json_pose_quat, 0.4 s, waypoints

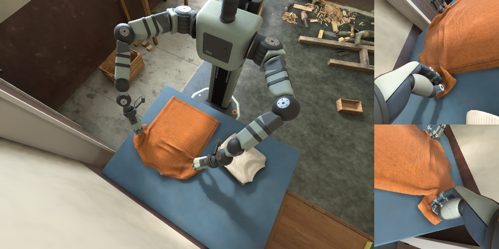R 595 -191 843, 0 -1 -100, 61 79 -1, 0, tips 13 45 99, 18 48 104, 3 48 102, -11 50 103. L 597 185 844, 0 0 -100, -61 79 1, 7, tips 13 -31 104, 17 -50 105, 4 -51 105, -10 -50 102. Base. Camera 737 241 1748, -30 -23 -93, -52 85 -5
{"right": {"position": [0.595, -0.191, 0.843], "rotation": [0.002, 0.323, 0.946, -0.004], "gripper": 0.000, "thumb": [0.013, 0.045, 0.099], "index": [0.018, 0.048, 0.104], "middle": [0.003, 0.048, 0.102], "ring": [-0.011, 0.050, 0.103]}, "left": {"position": [0.597, 0.185, 0.844], "rotation": [0.001, 0.325, -0.946, -0.003], "gripper": 0.007, "thumb": [0.013, -0.031, 0.104], "index": [0.017, -0.050, 0.105], "middle": [0.004, -0.051, 0.105], "ring": [-0.010, -0.050, 0.102]}, "base": [0.000, 0.000, 0.000]}

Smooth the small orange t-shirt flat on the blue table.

{"right": {"position": [0.595, -0.191, 0.841], "rotation": [0.001, 0.323, 0.946, -0.004], "gripper": 0.007, "thumb": [0.013, 0.032, 0.104], "index": [0.018, 0.052, 0.105], "middle": [0.003, 0.052, 0.105], "ring": [-0.011, 0.048, 0.103]}, "left": {"position": [0.597, 0.185, 0.843], "gripper": 0.000, "thumb": [0.018, -0.064, 0.084], "index": [0.016, -0.031, 0.095], "middle": [0.004, -0.042, 0.100], "ring": [-0.010, -0.048, 0.102]}}
